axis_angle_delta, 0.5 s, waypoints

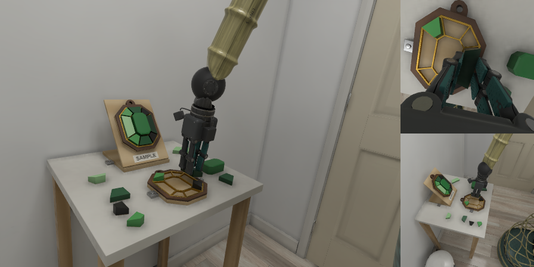R 647 -73 65, 14 0 -99, 0 -100 0, 25. Base. Camera 196 348 325, 69 -68 -26, -68 -73 11

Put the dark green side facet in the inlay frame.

position: 0.0 0.0 -2.1; rotation: -0.77 0.63 0.06 0.1; gripper: 0.0
base: 0.0 0.0 0.0
